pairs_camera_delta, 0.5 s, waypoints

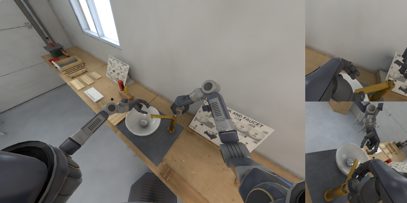R 166 67 648, 0 65 76, -99 -10 9, 33, tips 15 22 124, 25 70 125, 6 70 125, -10 42 56, -22 42 51. L -41 53 693, 80 50 34, -19 75 -64, 38, tips 15 -21 125, 23 -73 126, 6 -73 126, -10 -40 66, -21 -39 59. Base. Camera 1679, 0 -65 -76

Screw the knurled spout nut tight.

R: position x=+2 y=+2 z=-4 rotation rx=+0.2 ry=-0.1 rz=+0.1 grip=-15 thumb thumb_x=+4 thumb_y=+27 thumb_z=-8 index index_x=-2 index_y=-14 index_z=-4 middle middle_x=+0 middle_y=-13 middle_z=-5 ring ring_x=+0 ring_y=+1 ring_z=-1 little little_x=+0 little_y=+0 little_z=+0 | L: position x=+2 y=+2 z=-4 rotation rx=+0.1 ry=-0.1 rz=+0.1 grip=+1 thumb thumb_x=+0 thumb_y=+0 thumb_z=+0 index index_x=+0 index_y=+0 index_z=+0 ring ring_x=+0 ring_y=+0 ring_z=-1 little little_x=+0 little_y=+0 little_z=+0 | base forward=+11 left=+5 turn_left=+2.1
